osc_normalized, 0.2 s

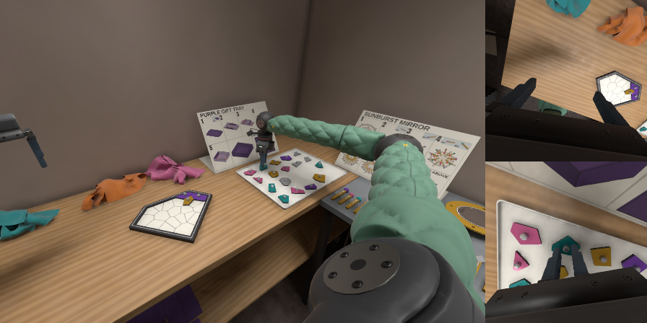R 654 -808 40, 0 1 -100, 34 -94 -1, 20. L 788 -9 295, 0 0 -100, 0 -100 0, 110. Base. Camera 123 -73 551, 59 -64 -49, -74 -68 0

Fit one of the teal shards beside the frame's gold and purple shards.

[0.000, 0.001, -0.057, 0.001, 0.002, 0.014, 0.63, 0.000, 0.000, 0.000, 0.000, 0.000, 0.000, -1.00, 0.000, 0.000, 0.000]
